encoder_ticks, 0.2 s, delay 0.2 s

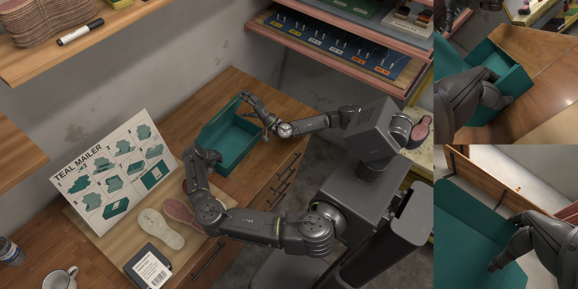R joints 39 49 -64 111 -73 -52 121, 585 -149 1131, 96 22 -17, 17 0 99, 81, tips 12 -10 103, 18 98 100, 4 98 103, -10 98 99, -23 88 86. L joints 69 26 -80 66 108 -65 -61, 545 59 940, -9 -1 -100, 3 100 -2, 4, tips 13 -31 104, 18 -48 105, 4 -48 104, -10 -47 102, -24 -45 92. Torso joints 801. Base. Camera 60 637 2082, 39 -47 -79, -76 -65 1
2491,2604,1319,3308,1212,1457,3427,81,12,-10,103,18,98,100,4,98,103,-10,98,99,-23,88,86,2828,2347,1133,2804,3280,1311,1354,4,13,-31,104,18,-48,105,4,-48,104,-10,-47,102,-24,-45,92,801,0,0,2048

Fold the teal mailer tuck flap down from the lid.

2499,2655,1292,3404,1546,1471,3245,77,12,-10,104,17,78,107,4,80,106,-10,81,104,-24,88,86,2825,2347,1132,2802,3279,1312,1353,0,14,-49,97,17,-36,101,3,-44,103,-10,-45,101,-23,-43,91,801,0,0,2048
